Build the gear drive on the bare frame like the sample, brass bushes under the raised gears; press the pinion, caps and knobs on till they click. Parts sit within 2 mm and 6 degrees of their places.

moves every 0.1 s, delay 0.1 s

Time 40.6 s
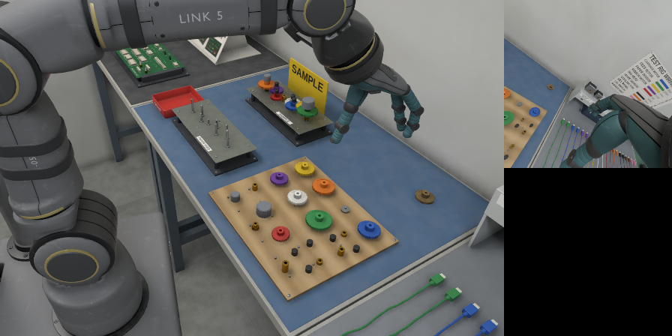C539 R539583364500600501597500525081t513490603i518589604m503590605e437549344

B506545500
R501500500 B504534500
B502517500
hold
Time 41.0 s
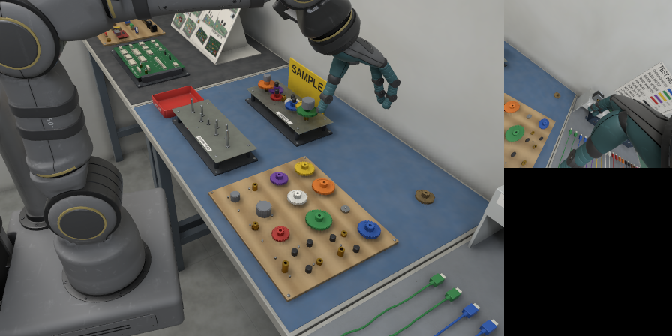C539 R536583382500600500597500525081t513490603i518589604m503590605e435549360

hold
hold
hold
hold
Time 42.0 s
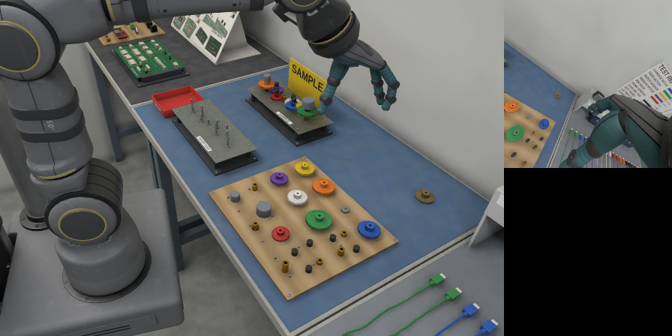C539 R536585381500600500597500525081t513490603i518589604m503590605e435550361

R500532499e499527500
R500533499e499528500
R500531500e499528500
R501529500e500528500
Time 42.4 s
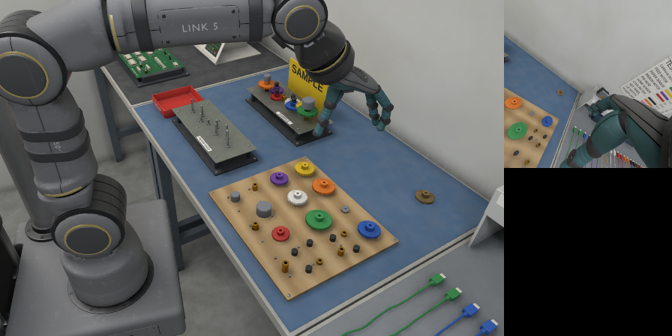C539 R536595381500600500597500525081t513490603i518589604m503590605e435558361

R501528500e500528500
R501528500e500528500
R501527500e500528500
R501526500e500528500
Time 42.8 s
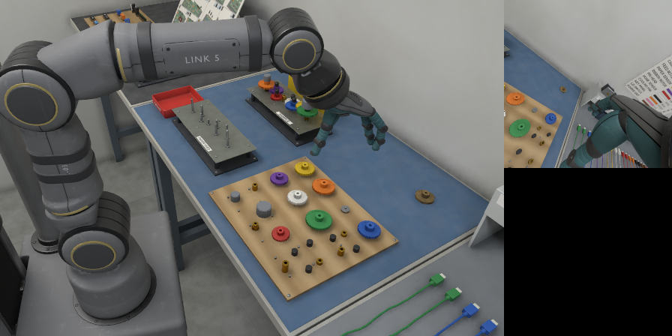C539 R536604381500600500597500525081t513490603i518589604m503590605e435567361

R501527499e500528500
R500528499e500528500
R500528499e500528500
R500527500e500528500
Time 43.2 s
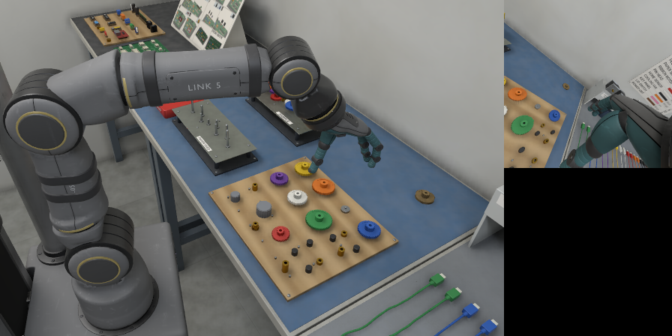C539 R536613381500600500597500525081t513490603i518589604m503590605e435576361

R501523500e501528500
R501517500e501524500
hold
hold
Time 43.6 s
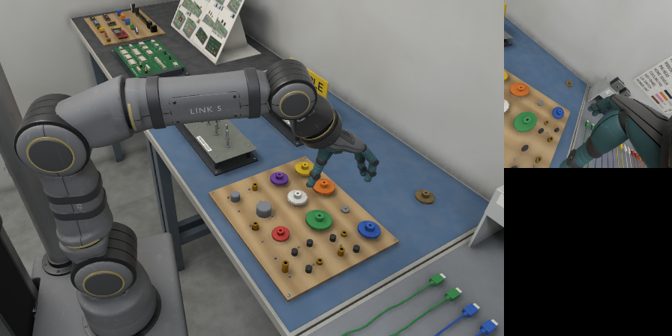C539 R536620381500600500597500525081t513490603i518589604m503590605e435585361

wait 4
Ri501500500m501500500
Ri502500500
Rm502500500
hold
hold
hold
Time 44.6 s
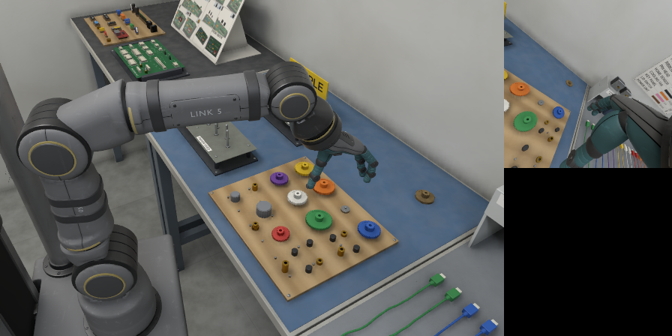C539 R536621381500600500597500525081t513490603i520589604m505590605e435586361

hold
R498503501
R496506502500501500500t500502501i500495501m500497500
R491511504500502500500t500508501i500489501m500492500
R487515506500503500500t500512501i500486501m500488500
R483519508500504500500t500512501i500488500m500488500
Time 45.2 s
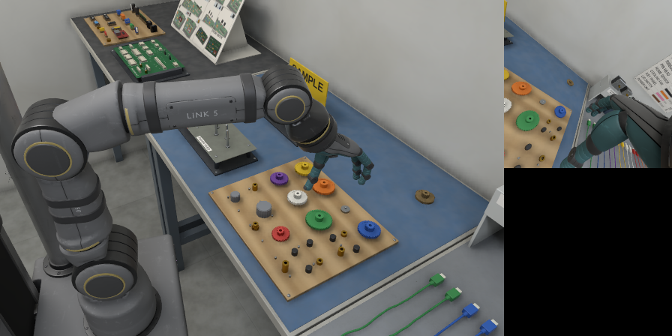C539 R535623382500600500597500524077t513493604i520581606m505584605e434586361

R481521509500504500500i500489500m500488500
R480522510500504500500t500505499i500489500m500488500
R480523510500504500500t500503498i500489500m500488500
R480523510500504501500t500507499i500488500m500488500
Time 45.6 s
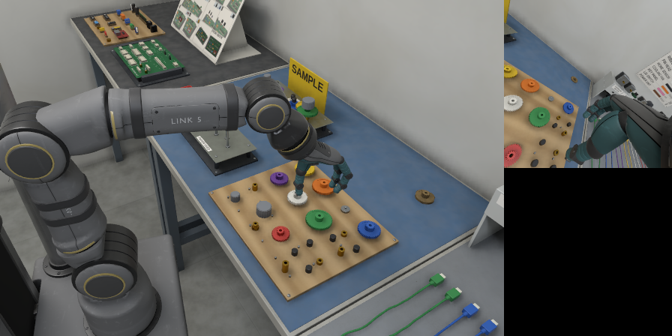C539 R528629385501600500598499519051t513505605i520566606m505569605e428587360

R481523509500505501500t500510500i500494500m500488500
R481522510500505501500t500511500i500494500m500495500
R481522510500505500500t500511500m500495500
R480523510500504500500i500499500m500499500
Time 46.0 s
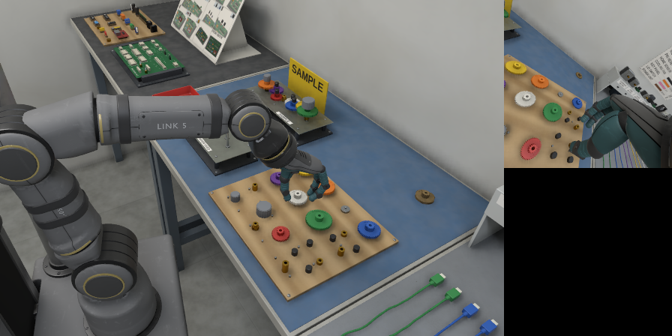C539 R522637389500600500599500514030t513515605i520557606m505558605e422588360

R480523510500504500500t501513497i499491498m500491497
R480523510500504500500t500501500i500499500m500498500
R481522509500504500500t500505499i500497499m500497499
R480522509500504500500t502522492i499490496m499491496
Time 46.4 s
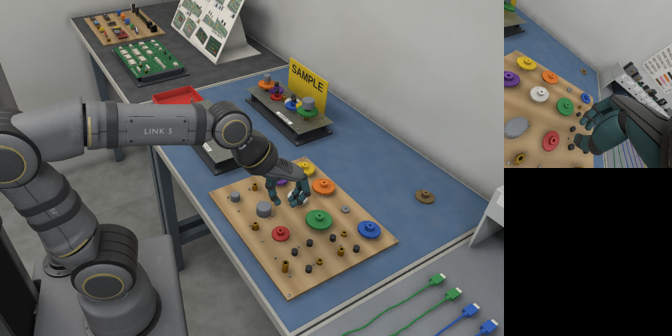C539 R515644392501600500600499509016t513524604i519552605m505553604e416590360

R480522509500505501500t500500501i501502501m500502501
R480523510500505501500t499495502
R481523510500505501500i501508502
R482522509500504500500i500503500
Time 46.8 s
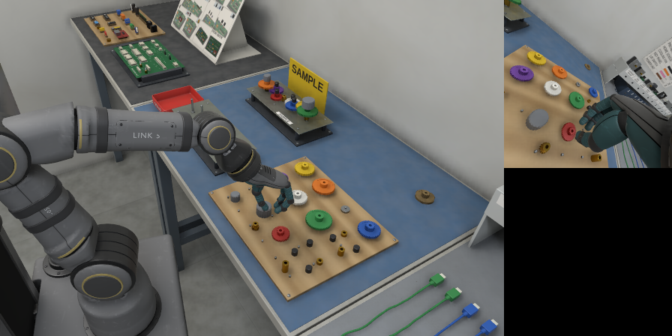C539 R508652395500600500600500504014t513527604i520553606m505553605e412591361

R483520508500504500500m500501500
R486516507
R490512505
R495506503500501500500
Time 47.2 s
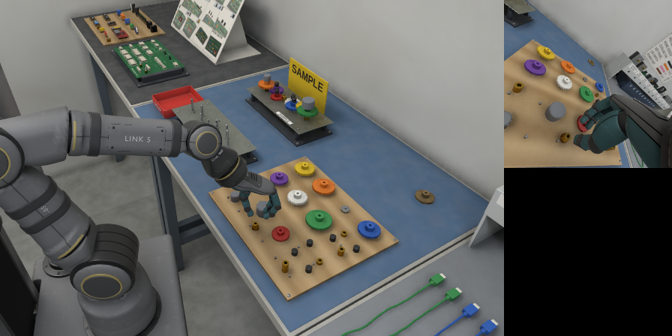C539 R503658398500600500600500500019t512524605i520555605m505555605e408593362

R498503501
hold
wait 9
R501504499
R501509499
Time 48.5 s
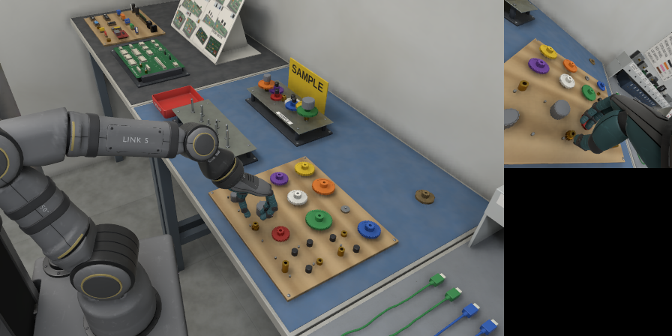C539 R502659399500600500600500499019t512524605i520555605m505555605e407593362

R501515499
R501519500t500504500i500497500m500497500
R501518500t500506500i500495500m500495500
R501514500t500506500m500495500
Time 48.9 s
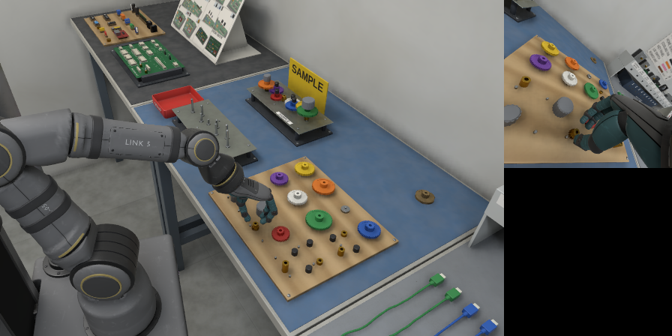C539 R502663399500600500600500499018t512524605i520554605m505554605e408593363

Rt500506500i500495500m500495500
Rt500505500i500495500m500495500
Rt500502500i500499500m500499500
Rt501506498i499498499m500498499
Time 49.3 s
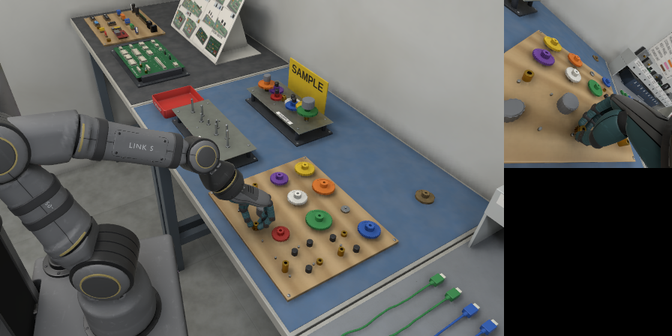C539 R502666399501600500600499499007t512530605i520549606m505549606e409592364

Rt501509496i499497498m500497497
hold
Rt501509497i499495498m500495498
hold
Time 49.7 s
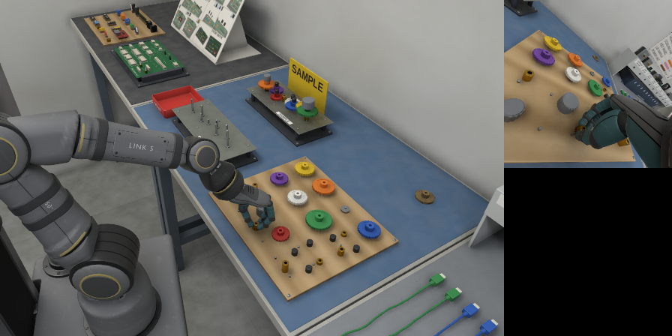C539 R502666399500600500600500499006t513531604i520550605m506549605e409592364

hold
R501491500
R501482500t500506498i499496499m499497499
R499478504500499500500
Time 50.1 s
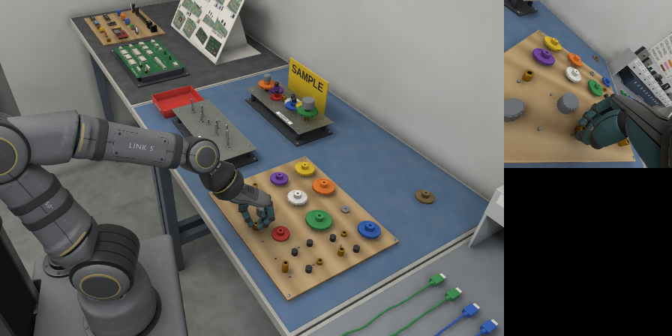C539 R502666399500600500600500499006t513531604i520549605m506548605e409592364

R497481511500497501500
R491482525500492501500m500497499
R487481539500487500500
R481479553501483500500
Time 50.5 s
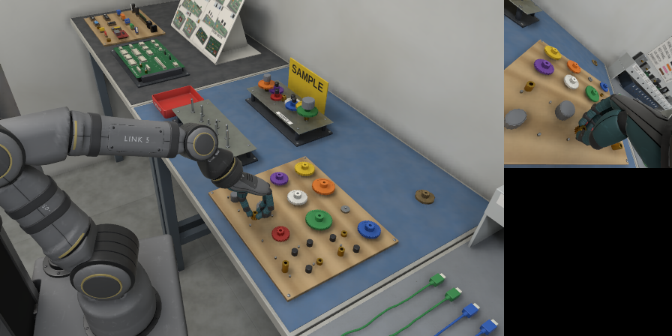C539 R501660402500600500600500502006t512531604i520549605m505548605e408593362

R478478561501480500500
R476478565500479501500t501507498
R476478567500479501500t501508498i500495499m500496498
R476478567500479500500t501509498
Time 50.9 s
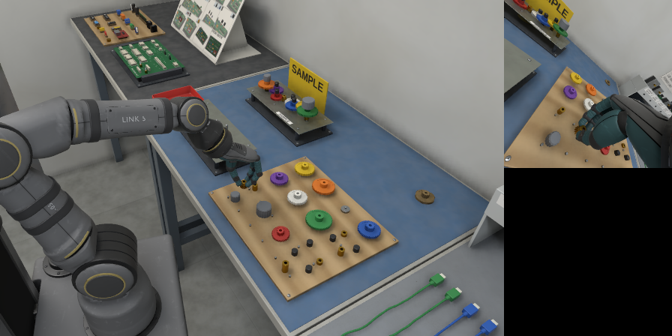C539 R494653420500600500597500522006t512531604i520549605m505549605e411592361

R476478567501479500500
R476478567501478500500
R476479567501478501500
R477483567501479501500
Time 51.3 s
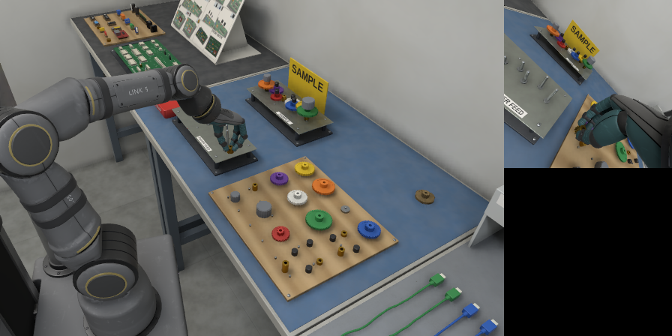C539 R486646442500600499589500545005t512531605i521549606m505548605e420588364

R477490566501479500500
R477501565501479500500
R477513563501480500500
R479522559501481501500
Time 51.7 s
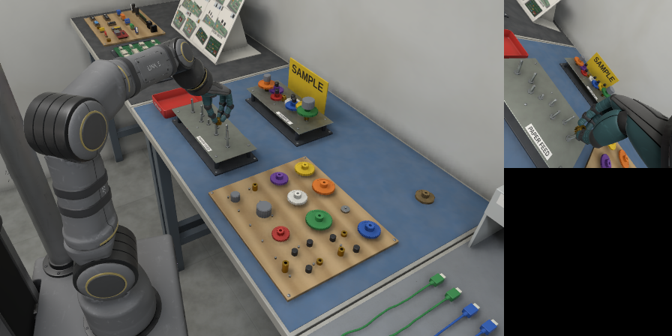C539 R479642464500600499576500565005t512531605i521549606m505548605e438587370

R481528553501483501500
R486526539501487500500
R491521525501492500500
R496512512
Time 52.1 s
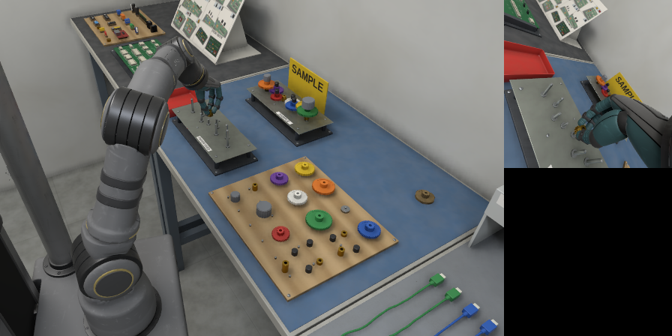C539 R472649481500600499562501578005t513531605i521549606m505548605e457592381

hold
Ri498495498
hold
hold
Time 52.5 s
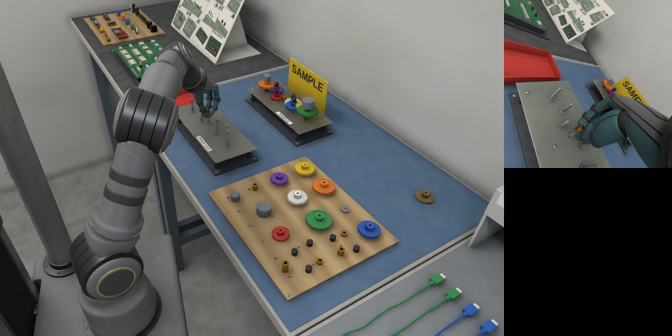C539 R471652485500600500560500580005t512531605i521549606m505548605e458594384

hold
hold
R501499499
R501498499
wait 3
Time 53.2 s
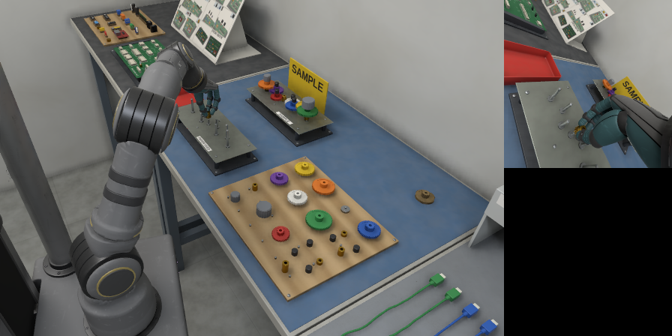C539 R471652485500600500560500580005t512531605i520549605m505548605e458594384

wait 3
R501500499
R501502499
R501503499
R500504499
R500504499
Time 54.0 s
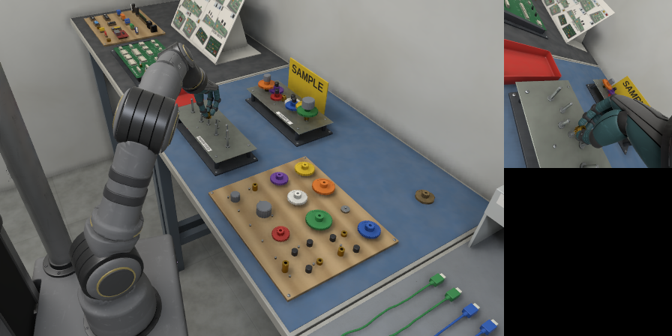C539 R471653485500600500560500580005t512531605i520549605m505548605e458594384

R500505499
R501506499
R501506499
R501506499
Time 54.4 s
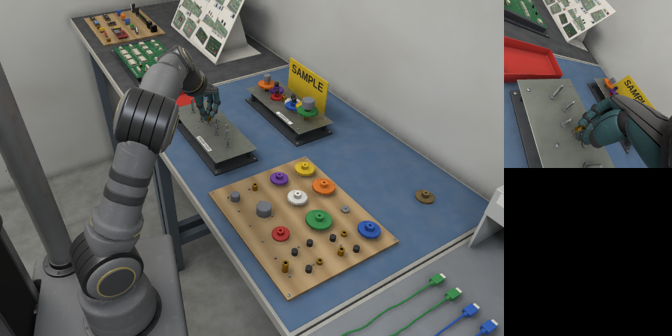C539 R471655485500600500560500580005t512531605i520549605m505548605e458594384

R501506498
R501505498
hold
hold
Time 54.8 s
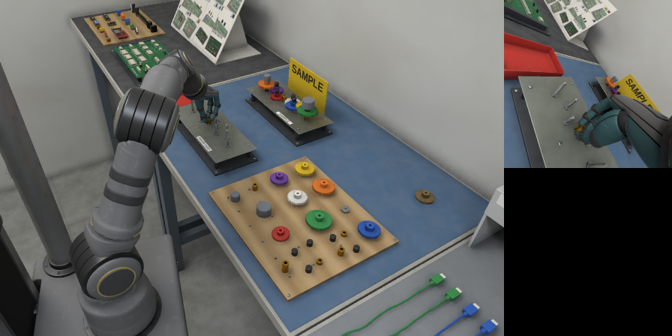C539 R471657484500600500560500580005t513531605i520549605m505548605e459594385

hold
R501499499t501507498i499495498m500497499
Rt500502500i500498500m500499500
Rt500499500i500501500m500501500
Rt500499500i500501500m500501500
Rt500498500i500502500m500502500
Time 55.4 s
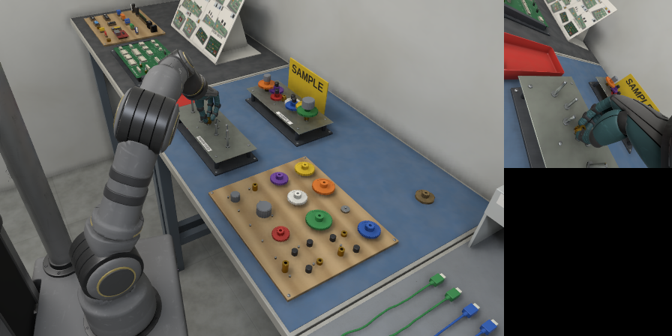C539 R471657484500600500560500580007t513530605i521550606m505549606e459594385

Rt500498500i500502500m500503500
R500497499t500494500i499506500m500506500
R500495499i499505500m500504500
R501491499i500502500
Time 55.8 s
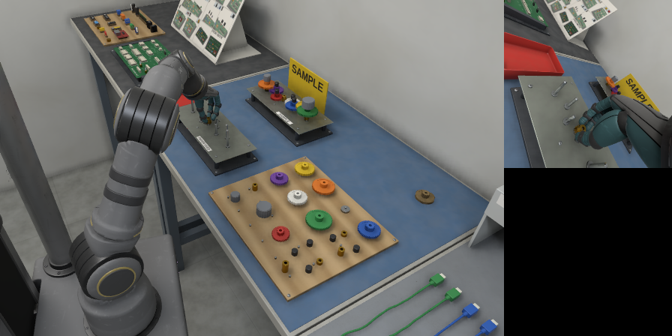C539 R471657484500600500560500580013t513527605i520553606m505553606e459594385

R503487497
R509480490500499500500t500500499
R516474481
R527471469500498500500
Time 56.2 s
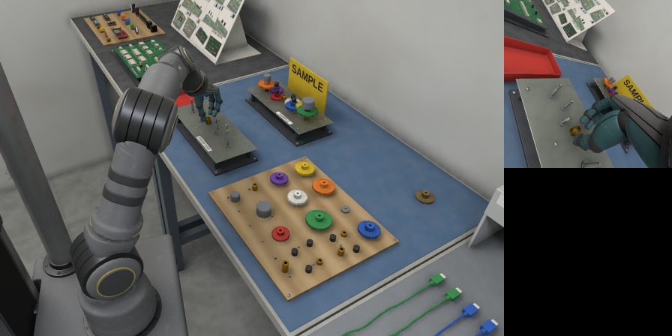C539 R472653484500600500560500580019t512524605i520555606m505555606e458594383

R534471460500498500500
R540474453500497500500
R543478450
R544487449499497500500
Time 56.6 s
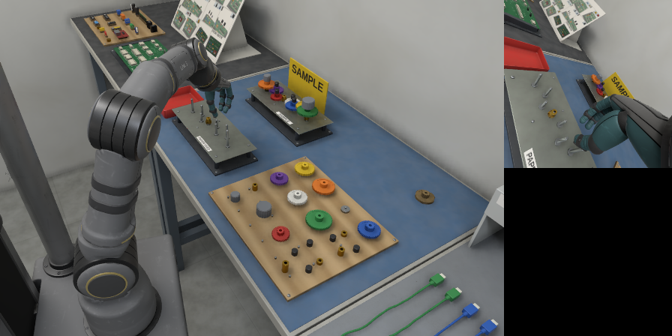C539 R481644473500600500558500582019t513524604i520555606m505555606e452589373

R546496449
R546505448500497500500
R547510448
R546513447501497500500
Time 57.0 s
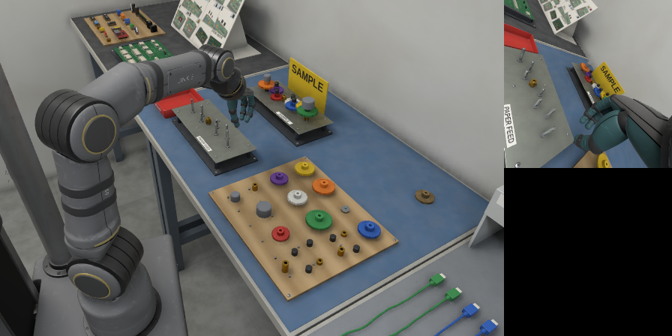C539 R495642456500600499556500583019t513524604i520555606m505555606e437587370

R546515447500497500500
R546516447
R546517447499497500500
R546517447
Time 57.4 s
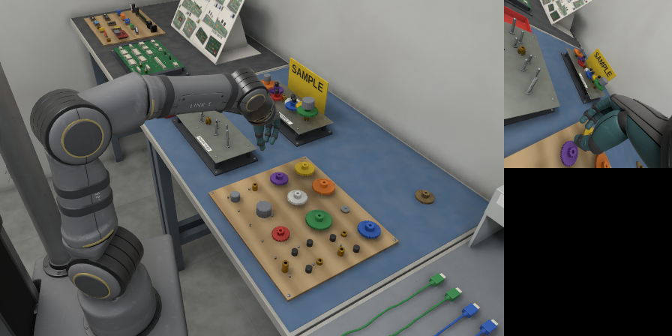C539 R510646439500600500553500585019t513524604i520555606m505555606e437587369

R546517447500497500500
R546516447500497500500
R546516447
R546516447500497500500
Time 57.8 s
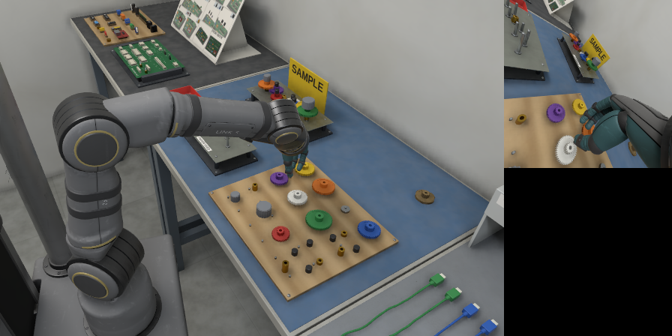C539 R525652422500600500550500586019t513524604i520555606m505555606e445587365

R545517448e538510478
R544516449500497500500
R541515453
R533512462
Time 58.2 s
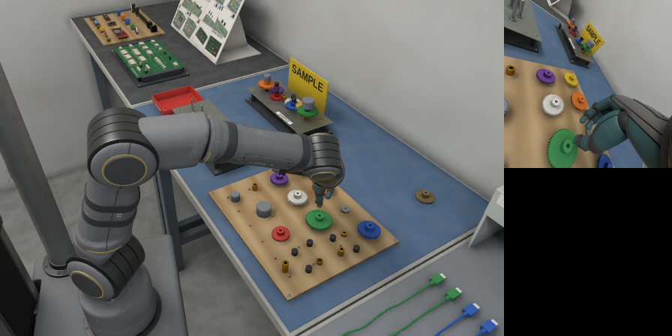C539 R539657405500600500548500588019t513524604i520555606m505555606e457590359

R524509473
R513505484499499500500
hold
hold
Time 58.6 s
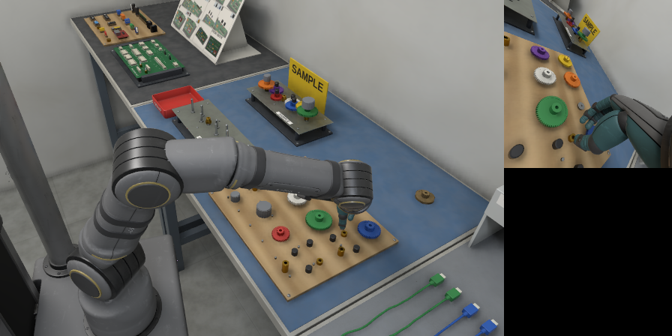C539 R548660395500600500547500588019t513524604i520555606m505555606e465593354

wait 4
R500500501
hold
hold
R500500501
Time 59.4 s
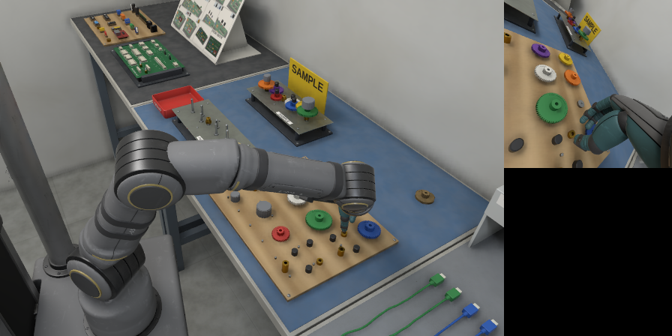C539 R549661394500600500546501589019t513524604i520555606m505555606e465594354

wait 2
R500504500
R500510499
R500517499
R500520499t500502500i500496499m500496499
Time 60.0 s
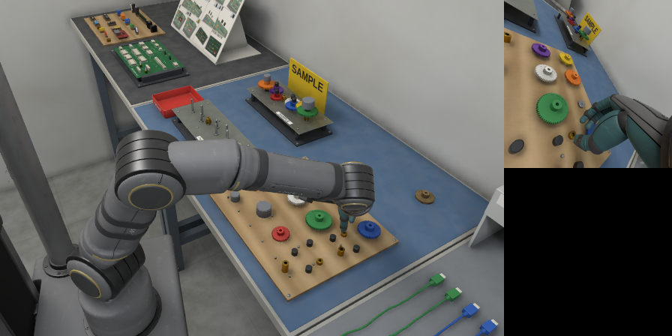C539 R548662394500600500546501589019t513524604i520555606m505555606e466594354

R500519500t500504500i500493499m500494499
R500514500i500494500m500495500
R500508500t500504500i500496500m500496500
Rt500504500i500495500m500496500
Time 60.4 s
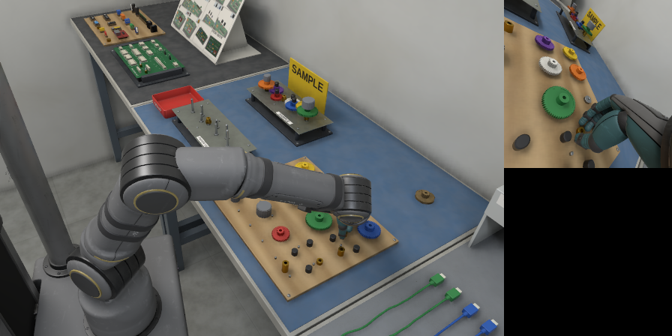C539 R548668394500600500546500589011t513527604i520550605m505550605e468595353

R500503499500500500500t500504500i500495500m500495500
Rt500499500i500494500m500501500
Rt500504499i499499499m500499499
Rt501509497i499498498m500497498
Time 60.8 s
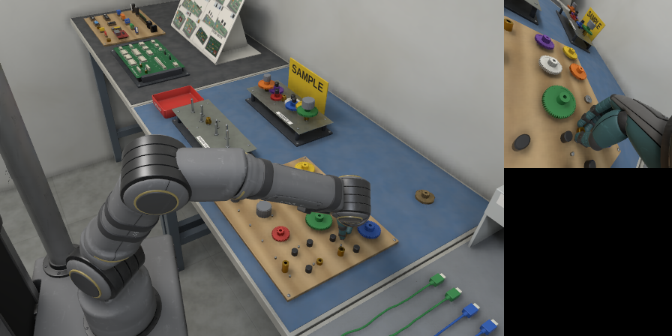C539 R549668394500600500546500589007t513527605i521546606m505548606e468595353

Rt501510497
R500503499i499496499m500496499
hold
Rm499496498
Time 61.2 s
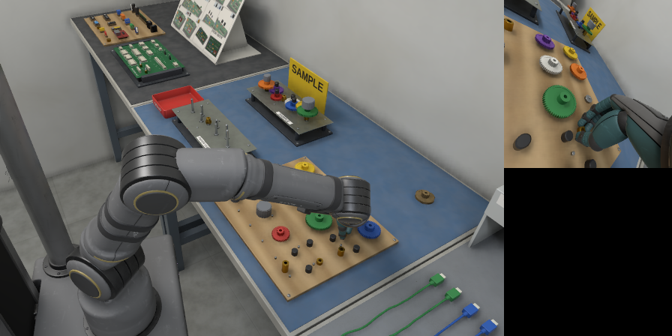C539 R548668394500600500546500589006t513529604i521547605m506548605e468595353

hold
Re499498508
Re498497514
Re498497519
